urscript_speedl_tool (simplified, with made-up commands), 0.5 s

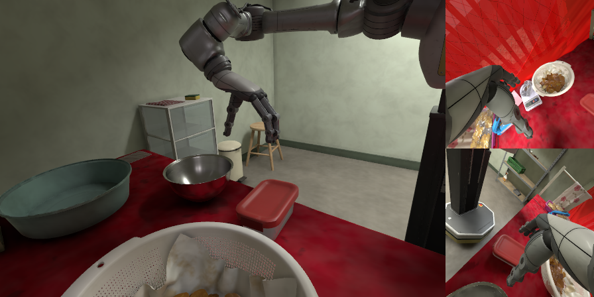R 50 159 535, -1 100 -1, 82 0 -57, 104, tips 9 -9 133, 25 111 135, 6 112 136, -11 111 132. L 210 -104 277, 0 100 0, 69 0 72, 104, tips 9 10 133, 25 -112 135, 6 -113 135, -11 -113 131. Camera 360, -3 34 94, 100 9 0

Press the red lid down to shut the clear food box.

right: speedl(in_tool([0.050, -0.076, -0.032, 0.00, 0.00, 0.00]), a=5)
right: rq_move(1)
right: set_thumb([0.000, 0.000, 0.000])
right: set_index([0.000, 0.003, 0.000])
right: set_middle([0.000, 0.000, 0.000])
right: set_ring([0.000, 0.000, 0.000])
left: speedl(in_tool([0.000, 0.000, 0.000, 0.00, 0.00, 0.00]), a=5)
left: rq_move(0)
left: set_thumb([0.000, 0.000, 0.000])
left: set_index([0.000, 0.000, 0.000])
left: set_middle([0.000, 0.000, 0.000])
left: set_ring([0.000, 0.000, 0.000])
